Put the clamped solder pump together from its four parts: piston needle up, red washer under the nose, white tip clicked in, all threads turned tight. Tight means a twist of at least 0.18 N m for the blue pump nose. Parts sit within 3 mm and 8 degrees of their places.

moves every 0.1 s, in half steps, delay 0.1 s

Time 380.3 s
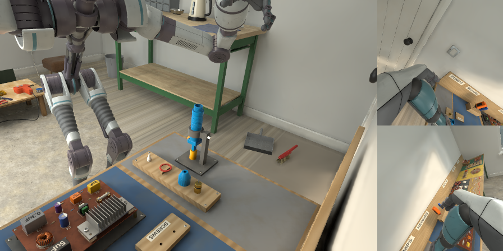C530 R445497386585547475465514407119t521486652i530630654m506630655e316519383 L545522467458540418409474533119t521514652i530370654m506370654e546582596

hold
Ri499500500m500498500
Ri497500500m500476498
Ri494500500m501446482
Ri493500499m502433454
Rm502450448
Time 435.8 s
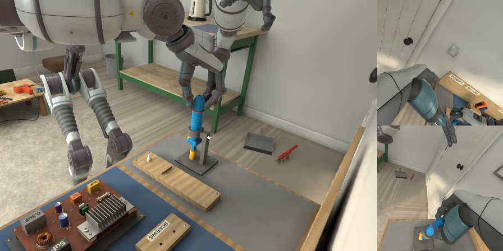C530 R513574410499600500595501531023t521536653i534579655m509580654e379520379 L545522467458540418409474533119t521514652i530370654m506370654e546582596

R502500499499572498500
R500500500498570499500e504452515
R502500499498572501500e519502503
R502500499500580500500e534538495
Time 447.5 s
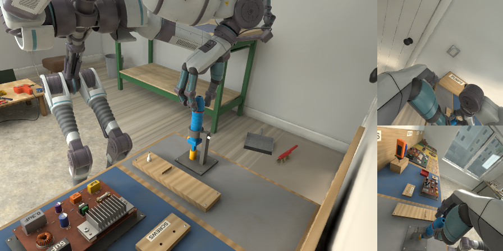C530 R513574410500600500415500448027t521534653i534581655m509581654e429497411 L545522467458540418409474533119t521514652i530370654m506370654e546582596

R500500500500440500500t500495500i500504500m500505500e468472490
R500500500500416500500t500494500i499508500m500509500
R500498500499404498500i499508500
R498500501499402498500i499504500m500503500e424498448
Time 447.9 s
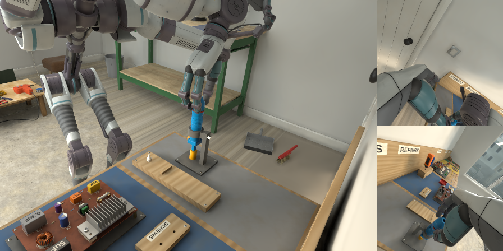C530 R514574410499600500449500414038t521529653i534587655m509588654e422492409 L545522467458540418409474533119t521514652i530370654m506370654e546582596

R498500499500402500500m500499500e417516438
R499500496502402499500i500499500
R499500496501402498500e404514443
R498502499501402498500
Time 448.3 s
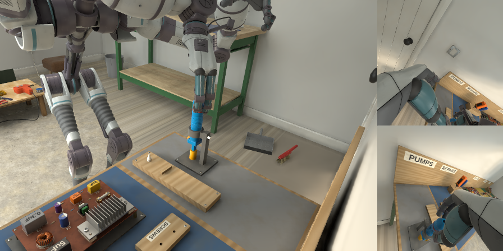C530 R514574410499600500517500401041t521528653i533589655m509589654e406493398 L545522467458540418409474533119t521514652i530370654m506370654e545582596

R498498501501402498500e403526450
R498500499501404498500
R499500498503408497500e418546456
R499502496504412499500
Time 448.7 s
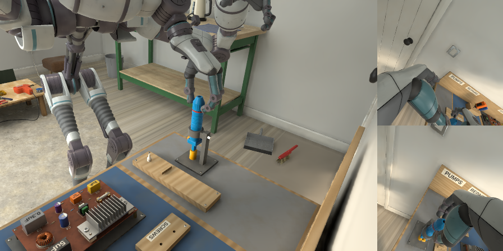C530 R513574411499600498577500436041t521527653i533589655m509588654e388498388 L545522467458540418409474533119t521514652i530370654m506370654e546582596

R499500496504418499500e448548470
R499502498504426499500
R501500498504430499500
R499502496504430499500e491556482
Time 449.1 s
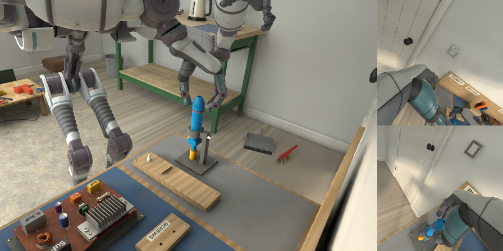C530 R513574411499600499599501488041t521527653i533589655m509588654e378507382 L545522467458540418409474533119t521514652i530370654m506370654e546582596

R499502496502430499500
R499502498502430499500
R502502499502426501500
R501502498504424501500e545564498
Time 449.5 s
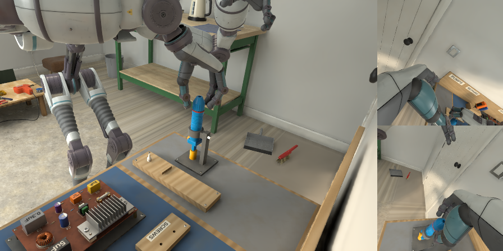C530 R513574410500600498593500538041t521527653i533589655m509588654e378519379 L545522467458540418409474533119t521514652i530370654m506370654e546581596

R500502500504428501500
R500502500502434501500
R501502502501454502500
R500500500501478504500
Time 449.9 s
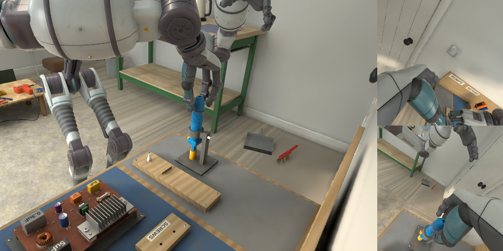C530 R513574410501600499563500578041t521527653i533589655m509588654e387531379 L545522467459540419409474533119t521514652i530370654m506370654e546581596

hold
hold
hold
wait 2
R502502499
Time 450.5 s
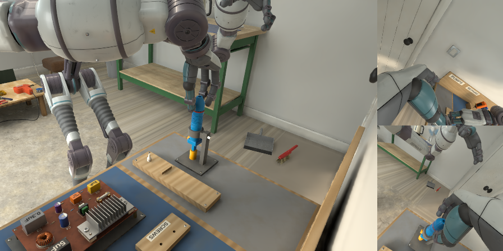C530 R513574410500600500559500581041t521527653i533589655m509588654e390532380 L545522467458540418409474533119t521514652i530370654m506370654e546581596

hold
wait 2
Rt500503500i500497500m500498500
Rt500505500i500495500m500495500
Rt500505500i500495500
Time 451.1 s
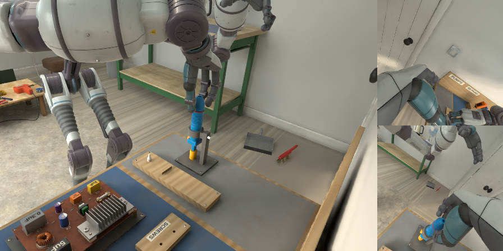C530 R513574410500600500559500581040t521528653i533588655m509588654e390533380 L545522467458540418409474533119t521514652i530370654m506370654e546581596

R499500498t500505500i500494500m500495500
Rt500505500i500494500m500495500
Ri500494500m500495500
Rt500499500i500499500m500498500
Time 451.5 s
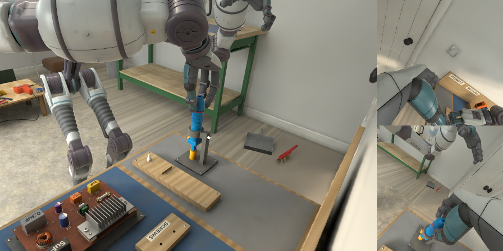C530 R513574410500600500559500581028t521534653i534582655m509582655e390533380 L545522467458540418409474533119t521514652i530370654m506370654e546581596

Rt501507498i499496498m500497498
Rt501514496i499493497m499495497
Rt502519495i499491497m499493497
R500500500500504500500e494488500
R500500500500522500500i499491498m500493498
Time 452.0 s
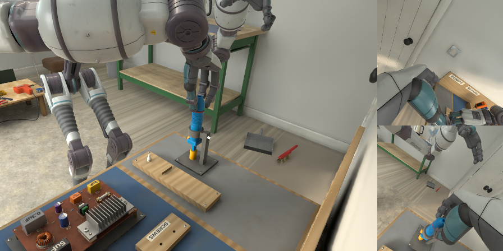C530 R513574410499600500559500581024t521535653i534580654m509580654e390533380 L545522467458540419409474533119t521514652i530370654m506370654e546581596

R501500502500542500500t501514496i499492498m500494498
R500500500499562498500t501511498i499494499m500496499
R500500500499576498500t501513497i499493499m500495499e445446494
R500500500499578498500t501515496i498492498m500494498
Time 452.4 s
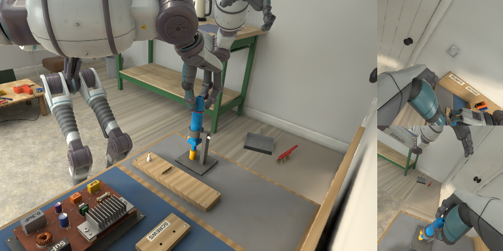C530 R513574410499600500579501562024t521535653i534580654m509580654e384528378 L545522467458540419409474533119t521514652i530370654m506370654e546582596

R502500499499574498500t502517495
R502500501499572498500i498491497m499493497e483432513
R502500499499572498500
R502500499500570500500e504450515
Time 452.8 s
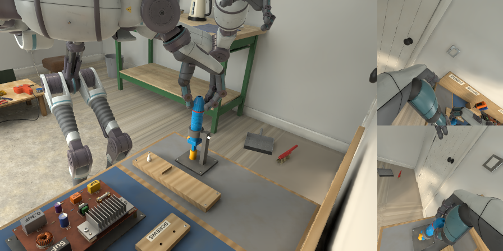C530 R513575410499600500599501512024t521535653i534579655m509579654e376514380 L545522467458540418409474533119t521514652i530370654m506370654e545581596

R502500499500572500500e518500504
R502500499500582500500e538544496
R502500499500592500500
R504500501498598501500
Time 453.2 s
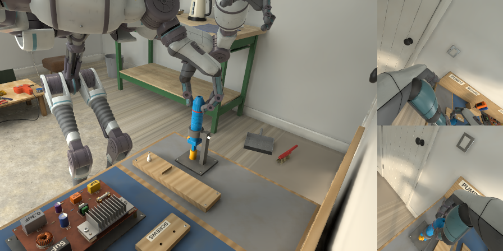C530 R513575410500600501592501460024t521535653i534579654m508579654e380513381 L545522468458540418409474533119t521514652i530370654m506370654e546582596

R504500501496598501500
R504500501497600503500e594468541
R502500499499600502500e599458552
R502500499499600502500e598462556
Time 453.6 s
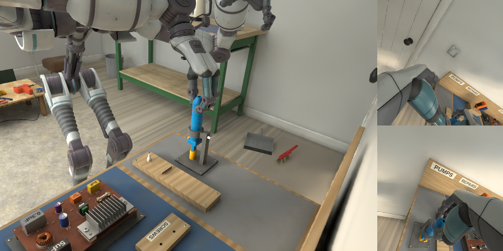C530 R513575410501600501544500410024t521535653i533579654m508579654e395509386 L545522468458540419409474533119t521514652i530370654m506370654e546581596

R502500501499600502500e593466560
R502500501499600504500e592470564
R502500501499600504500e587468568
R502500501501600504500e580474565
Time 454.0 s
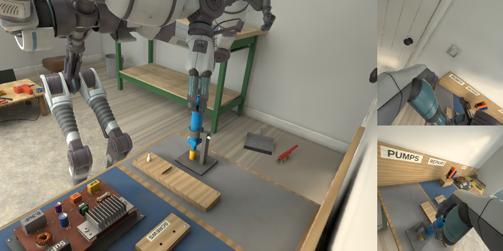C530 R513575410501600500474501403024t520535653i533579654m508579654e413502397 L545522467458540419409474533119t521514652i530370654m506370654e546582596

R502498501501598502500e568466568
R502498501501584502500e554480554
R502498501501566502500e540490539
R502498499502538501500
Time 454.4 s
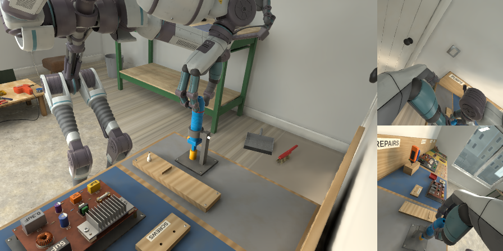C530 R513575410501600499420500441024t520535653i533579654m508580654e427497410 L545522467458540419409474533119t521514652i530370654m506370654e546581596

hold
hold
R501498502502496501500t502513497i499494498m500495498
R501500502502494501500t501504499i500498499m500498499
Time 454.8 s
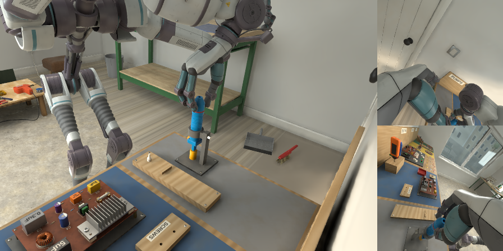C530 R513575410500600499411500455024t520535653i533579654m508580654e429496412 L545522467458540418409474533119t521514652i530370654m506370654e546581596

R500500500502492499500t500499500i500501500m500501500
R500500500500488500500
R500498500500478500500t500499500m500501500e492484502
R501500502501464502500t500499500i500501500m500501500
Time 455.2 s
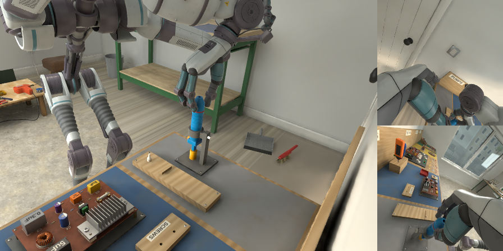C530 R513575410500600500414500450027t520534653i534581654m508581654e428496411 L545522467458540418409474533119t521514652i530370654m506370654e546581596

R501500502500438500500t500497500i500503500m500503500
R500500500500412500500t500494500i500507500m500507500e448472475
R498498501500400500500t501495500
R496498501502398499500m501504500e420502443
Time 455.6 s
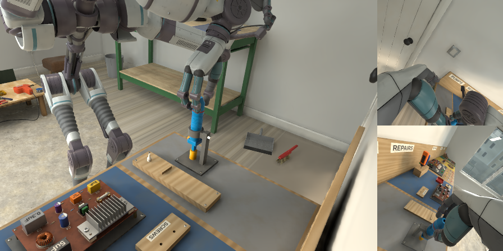C530 R514575410499600500442499419033t520531653i534584654m508585654e422491409 L545522467458540418409474533119t521514652i530370654m506370654e546582596

R498498501501398498500
R499502498501400498500
R500500500501400498500e404512445
R498500501501398498500
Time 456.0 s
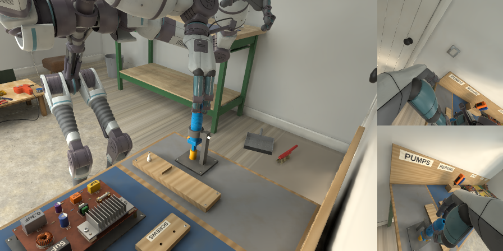C530 R513575410499600500511500401040t521528653i534588654m509589654e405492398 L545522467458540418409474533119t521514652i530370654m506370654e546582596

R498498501501398498500e400532446
R498502499502400499500
R499500498504406499500e422548457
R499502498504414499500
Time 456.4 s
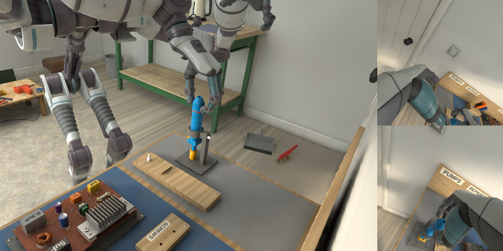C530 R513574410499600499575500433040t521528653i534588654m509589654e387498388 L545522467458540418409474533119t521514652i530370654m506370654e546582596

R501500498503420497500e453548471
R501500498503426497500
R501500498504430499500
R499502498504430501500
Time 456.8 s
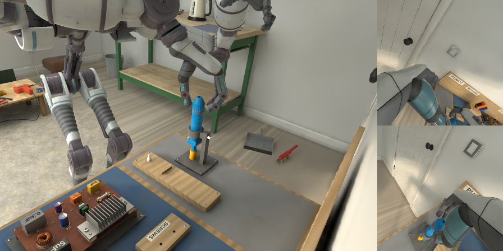C530 R513574410500600498599500486040t521528653i534588654m509589654e377507382 L545522467458540418409474533119t521514652i530370654m506370654e546581596

R499502498504430499500e504564484
R499502498502430499500
R500500500502426501500
R502500501502420501500e552564500
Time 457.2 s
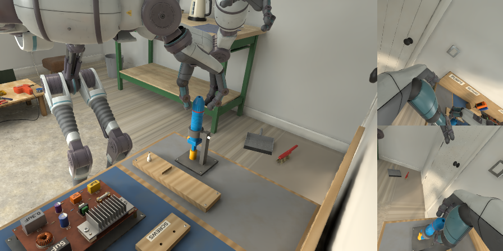C530 R513574410500600498593500536040t521528653i534588654m509589654e378520379 L545522467458540419409474533119t521514652i530370654m506370654e546582596

R502502501502420501500
R502502499502428501500
R501502502503444503500e556524514
R501500502503470503500
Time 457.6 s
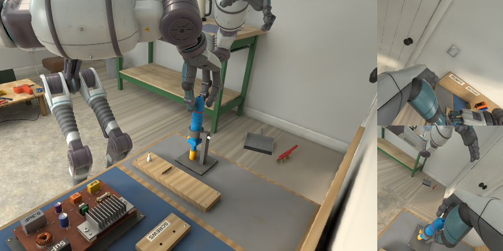C530 R513574410501600499561500579040t521528653i534588654m509589654e389532379 L545522467458540419409474533119t521514652i530370654m506370654e546581596

hold
hold
hold
Rt500503500i500498500m500498500
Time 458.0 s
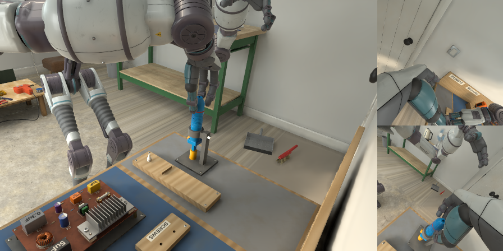C530 R513574410500600500550500587040t521528653i534588654m509589654e393532381 L545522467458540418409474533119t521514652i530370654m506370654e546581596

Rt500505500i500496500m500496500
Ri500496500
Rt500504500i500496500m500496500
Rt500503500i500496500m500496500
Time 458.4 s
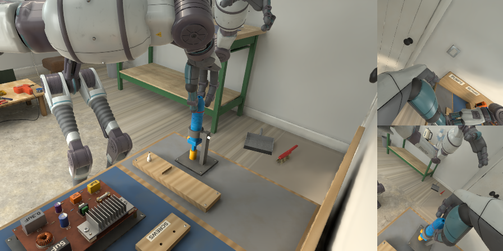C530 R513574410500600500550500587032t521532653i534584654m509585654e393532381 L545522467458540418409474533119t521514652i530370654m506370654e546581596

Rt500503500i500496500m500496500
Rt500498500i500496500m500496500
Ri500501500m500496500
Rt500502500i500499500m500499500
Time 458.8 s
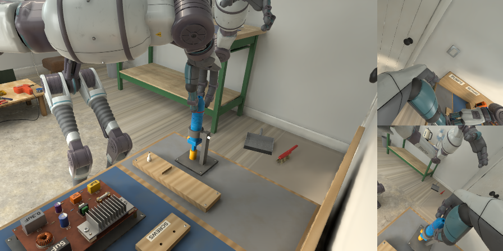C530 R513574410500600500550500587028t521532653i534581655m509581654e393532381 L545522467458540418409474533119t521514652i530370654m506370654e546581596

Rt501514497i499494498m500495498
Rt502522494i499489497m499492496
Rt502517496i499492498m499493497
R500500500500506500500t502518495i499491498m499492497
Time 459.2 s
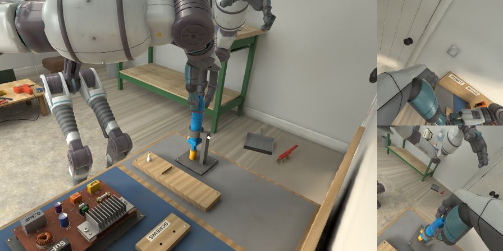C530 R513575410500600500550500587024t521535652i534579654m509579654e393532381 L545522467458540419409474533119t521514652i530370654m506370654e546581596

R500498500500524500500
R501498502500546500500
R501500502500568500500i498491497e439464488
R500498500499580498500
